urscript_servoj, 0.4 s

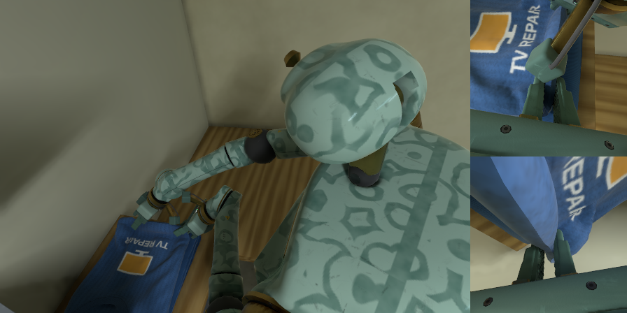R joints 69 -1 -94 41 86 -31 -140, 631 70 309, 50 50 -70, -33 86 38, 13. L joints 28 -11 -52 77 1 -116 101, 490 15 313, 68 42 -61, 36 -91 -22, 12. Torso joints 584. Base. Camera -38 293 1042, 51 -57 -64, -80 -59 -12
servoj([1.2104, -0.0190, -1.6424, 0.7212, 1.4972, -0.5370, -2.4390]) # right
rq_move(226) # right
servoj([0.4856, -0.1940, -0.9129, 1.3482, 0.0246, -2.0326, 1.7639]) # left
rq_move(227) # left
set_torso([0.584])
set_base([0.000, 0.000, 0.0000])

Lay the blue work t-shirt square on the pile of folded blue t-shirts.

servoj([1.2090, -0.0112, -1.6369, 0.7230, 1.5046, -0.5386, -2.4521]) # right
rq_move(172) # right
servoj([0.4847, -0.1924, -0.9127, 1.3495, 0.0248, -2.0319, 1.7632]) # left
rq_move(171) # left
set_base([0.000, 0.000, -0.0004])
